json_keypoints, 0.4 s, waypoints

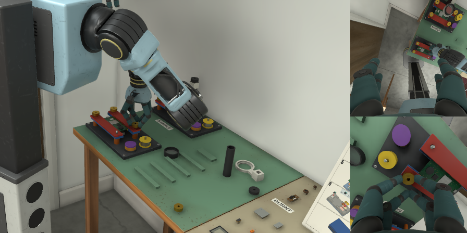R 366 -94 69, 0 0 -100, -27 96 0, 18, tips 18 -18 130, 19 17 130, -19 5 130, -19 -5 130. L 397 107 438, 0 0 -100, 0 -100 0, 112, tips 19 66 131, 19 -66 131, -19 -66 131, -19 66 131. Base. Camera -737 -825 759, 79 42 -45, 50 -86 8
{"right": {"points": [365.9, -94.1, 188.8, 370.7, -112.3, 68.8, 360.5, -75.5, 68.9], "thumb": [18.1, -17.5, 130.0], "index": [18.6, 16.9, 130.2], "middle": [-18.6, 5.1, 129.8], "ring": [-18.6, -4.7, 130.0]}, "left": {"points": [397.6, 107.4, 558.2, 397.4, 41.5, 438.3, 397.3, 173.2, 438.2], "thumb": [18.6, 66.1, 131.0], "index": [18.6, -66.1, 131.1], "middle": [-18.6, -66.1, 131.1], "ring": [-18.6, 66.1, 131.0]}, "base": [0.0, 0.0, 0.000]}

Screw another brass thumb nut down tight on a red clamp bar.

{"right": {"points": [365.8, -96.9, 188.3, 367.7, -108.8, 68.4, 365.5, -85.4, 68.3], "thumb": [18.3, 0.5, 122.8], "index": [18.6, -12.8, 114.3], "middle": [-18.6, -21.9, 111.8], "ring": [-18.6, 22.1, 111.2]}, "left": {"points": [397.7, 107.5, 558.2, 397.6, 41.6, 438.2, 397.4, 173.3, 438.2]}}
